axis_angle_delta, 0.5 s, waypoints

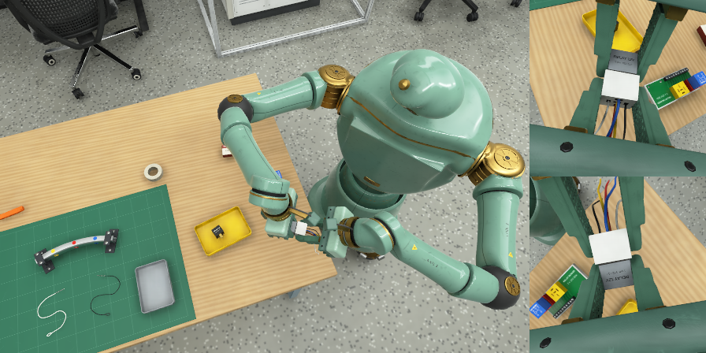R 530 -120 184, -10 26 -96, 94 34 0, 27. L 520 -88 183, 23 -73 -65, -96 -29 -1, 31. Camera 784 -22 1035, -36 -25 -90, -56 83 -1

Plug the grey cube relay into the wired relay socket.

right position: -0.5 0.5 -0.1; rotation: 0.20 0.16 -0.97 4.2; gripper: 1.7
left position: 0.1 -0.5 0.0; rotation: -0.77 -0.17 -0.62 0.8; gripper: 2.1
